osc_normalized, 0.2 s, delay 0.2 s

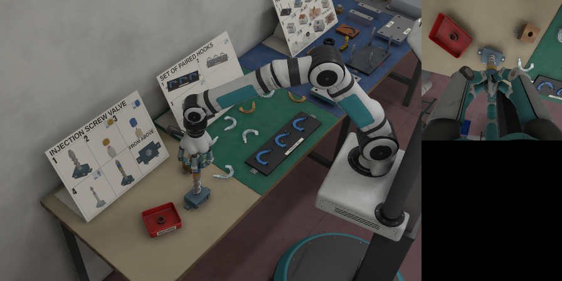R 577 275 200, 0 0 -100, -74 -67 0, 23, tips 0 -20 146, 18 -6 145, 12 15 145, -12 16 145, -20 -7 146. Base. Camera -34 1264 1512, 34 -61 -72, -87 -49 0

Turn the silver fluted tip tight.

[0.000, 0.000, 0.000, -0.001, -0.001, 0.138, 0.68, 0.000, -0.010, 0.003, 0.010, -0.003, 0.003, 0.007, 0.005, 0.004, -0.003, 0.010, 0.004, -0.013, -0.003, 0.004, 0.000, 0.000, 0.000]
